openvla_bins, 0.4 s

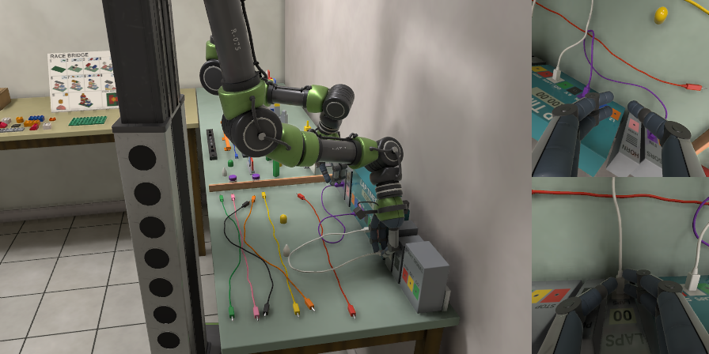R 287 178 1146, -1 87 49, -24 -47 85, 6, tips 0 -12 145, 12 11 146, -12 11 146. L 191 5 1361, 14 96 24, -48 -14 87, 19, tips 0 19 145, 12 -18 147, -12 -18 147. Base. Camera 1508, -2 -90 -44

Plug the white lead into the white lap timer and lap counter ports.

116 119 109 127 150 139 22 128 123 129 128 133 129 128 133 129 122 130 130 124 90 105 50 128 128 128 128 128 128 128 128 128 128 128 128
